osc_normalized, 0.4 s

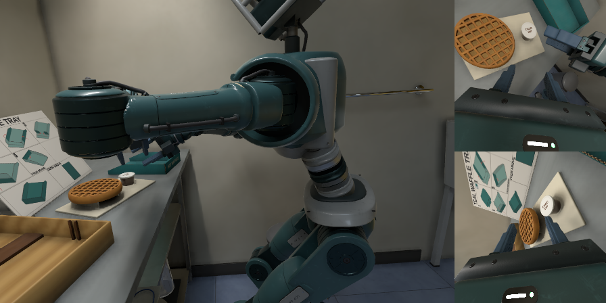R 525 15 909, 78 47 -42, -10 -56 -82, 60. L 467 122 944, 35 -49 -80, -62 -76 19, 60. Base. Camera -39 760 1147, 31 -91 -26, -95 -31 -6

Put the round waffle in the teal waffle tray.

[-0.234, 0.459, -0.185, 0.493, 0.011, -0.319, -0.09, -0.098, 0.629, -0.006, 0.141, -0.113, 0.428, -0.09, 0.000, 0.000, 0.000]
